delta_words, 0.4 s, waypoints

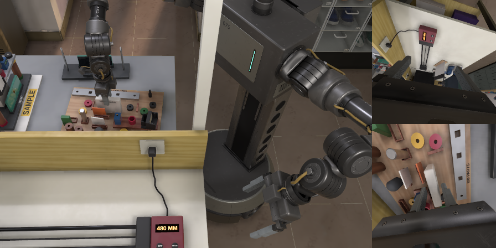R -276 1129 936, 0 100 0, 8 0 100, 36. L 198 843 345, -57 82 -3, 5 0 -100, 110. Base. Camera 1226, 3 81 59, 100 -4 0

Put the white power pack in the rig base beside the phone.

R down 18 tipaway 0 close 24 L right 0 B500500500
